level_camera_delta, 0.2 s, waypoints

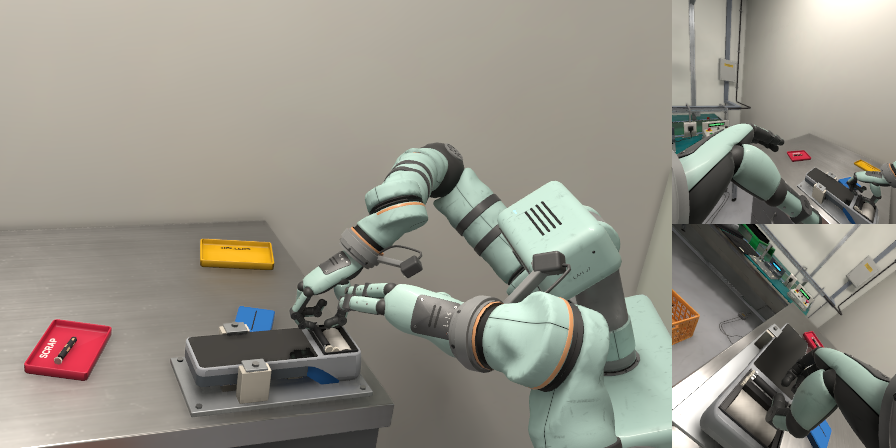R 56 662 1141, 1 100 -2, -95 0 -32, 5, tips 15 26 90, 15 52 91, 5 36 62. L 116 442 816, -8 54 84, 98 18 -2, 81, tips 13 10 103, 18 -89 104, 3 -89 105. Base. Camera 1641, 5 40 92, 99 -12 0

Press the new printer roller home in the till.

R500500500500500500496t500503500i501495500m500500500 L500500500 B500500500
